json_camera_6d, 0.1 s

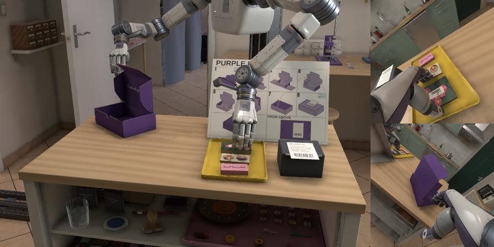R -267 -221 1712, 8 98 18, -5 18 -98, 78, tips 15 0 124, 21 93 125, 4 93 125, -12 94 122, -28 95 107. L 170 58 1301, -9 93 36, 11 -34 93, 82, tips 15 2 125, 21 -96 125, 4 -95 125, -12 -96 122, -28 -97 106. Base. Camera 541, -1 -94 -34
{"right": {"position": [-0.267, -0.221, 1.712], "rotation": [0.996, -0.067, -0.059, -0.046, 0.184, -0.982], "gripper": 0.078, "thumb": [0.015, 0.000, 0.124], "index": [0.021, 0.093, 0.125], "middle": [0.004, 0.093, 0.125], "ring": [-0.012, 0.094, 0.122], "little": [-0.028, 0.095, 0.107]}, "left": {"position": [0.170, 0.058, 1.301], "rotation": [-0.989, -0.126, 0.073, 0.113, -0.345, 0.932], "gripper": 0.082, "thumb": [0.015, 0.002, 0.125], "index": [0.021, -0.096, 0.125], "middle": [0.004, -0.095, 0.125], "ring": [-0.012, -0.096, 0.122], "little": [-0.028, -0.097, 0.106]}, "base": [0.000, 0.000, 0.000]}

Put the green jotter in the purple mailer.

{"right": {"position": [-0.267, -0.222, 1.712], "rotation": [0.996, -0.067, -0.059, -0.046, 0.183, -0.982], "gripper": 0.079, "thumb": [0.015, 0.000, 0.124], "index": [0.020, 0.094, 0.125], "middle": [0.004, 0.093, 0.125], "ring": [-0.012, 0.094, 0.122], "little": [-0.028, 0.095, 0.107]}, "left": {"position": [0.171, 0.071, 1.306], "rotation": [-0.989, -0.126, 0.072, 0.112, -0.343, 0.933], "gripper": 0.082, "thumb": [0.015, 0.002, 0.125], "index": [0.021, -0.095, 0.125], "middle": [0.004, -0.095, 0.125], "ring": [-0.012, -0.096, 0.122], "little": [-0.028, -0.097, 0.107]}, "base": [0.000, 0.000, 0.000]}
